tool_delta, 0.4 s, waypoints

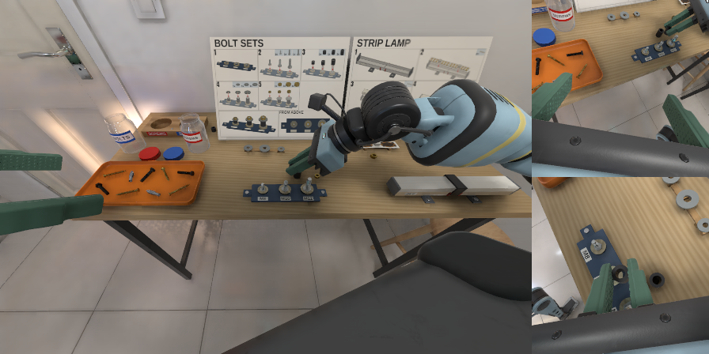R 66 301 305, -61 77 19, 30 0 95, 18. L -230 154 132, 45 64 62, 82 -3 -57, 110. Base. Head -20 48. Camera 1179, 0 74 67, 100 0 0

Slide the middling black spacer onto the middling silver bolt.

R505477511508502491496 L500500500
